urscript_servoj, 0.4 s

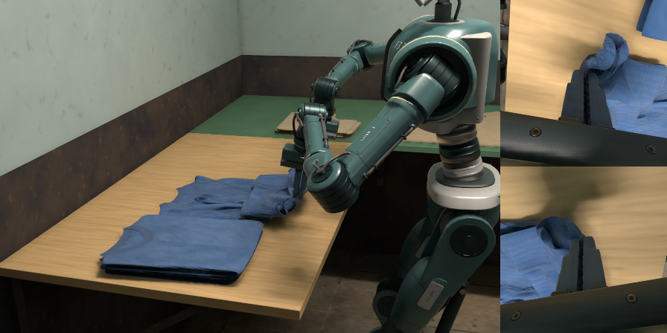R joints 74 51 -97 128 61 -77 -12, 365 -163 903, 18 4 -98, -98 -4 -18, 2. L joints 42 36 -63 126 47 -103 -15, 355 118 899, 17 -1 -99, 99 3 17, 3. Torso joints 443. Base. Camera 77 1580 1489, 25 -91 -33, -97 -26 -3
servoj([1.2949, 0.8880, -1.6854, 2.2279, 1.0575, -1.3519, -0.2033]) # right
rq_move(250) # right
servoj([0.7327, 0.6351, -1.0999, 2.2015, 0.8135, -1.7974, -0.2618]) # left
rq_move(248) # left
set_torso([0.443])
set_base([0.000, 0.000, 0.0000])

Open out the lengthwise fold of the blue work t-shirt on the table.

servoj([1.2391, 0.9125, -1.7153, 2.2834, 1.0107, -1.3470, -0.1536]) # right
rq_move(254) # right
servoj([0.6715, 0.6505, -1.1378, 2.2459, 0.7775, -1.7863, -0.2217]) # left
rq_move(255) # left
